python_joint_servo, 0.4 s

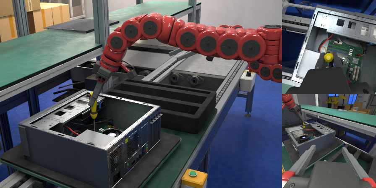R joints 31 11 -1 25 62 -30 -44, 701 -183 1127, 70 64 -32, 67 -74 -4, 80. L joints -8 29 11 4 -1 -26 4, 828 277 1078, 42 12 -90, 29 -96 0, 23. Torso joints 781. Camera 238 1120 1518, 40 -83 -38, -90 -43 -1
right.servo_j([0.538, 0.190, -0.026, 0.432, 1.090, -0.529, -0.763])
right.gripper.move(0.080)
left.servo_j([-0.146, 0.507, 0.184, 0.075, -0.012, -0.458, 0.072])
left.gripper.move(0.023)
torso.move(0.781)

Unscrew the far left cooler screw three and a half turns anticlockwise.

right.servo_j([0.536, 0.191, -0.026, 0.431, 1.088, -0.529, -0.762])
left.servo_j([-0.154, 0.538, 0.134, 0.018, -0.253, -0.426, 0.633])
left.gripper.move(0.000)
